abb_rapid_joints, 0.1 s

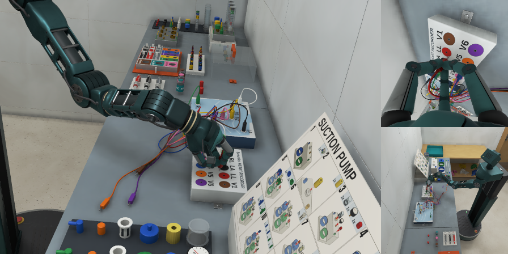R joints 53 45 63 42 -58 165, 569 -413 104, 50 21 -84, -76 57 -31, 3, tips 0 -12 151, 3 2 150, -12 7 151. Torso joints 628. Base. Camera 242 -1289 705, 23 85 -48, 97 -22 9
MoveAbsJ [52.8,45.5,62.5,41.9,-58.5,164.8], vmax, fine, tool0;
g_MoveTo 3.0;
Set_thumb [0.0,-12.5,151.0];
Set_index [2.9,1.7,149.5];
Set_middle [-11.7,6.8,151.1];
Set_torso [628.0];
Set_base [0.0,0.0,0.0];

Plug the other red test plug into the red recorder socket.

MoveAbsJ [52.1,44.9,60.0,43.9,-54.0,165.6], vmax, fine, tool0;
g_MoveTo 0.0;
Set_thumb [-2.0,3.5,141.0];
Set_index [1.6,0.5,148.9];
Set_middle [5.3,-11.3,136.1];
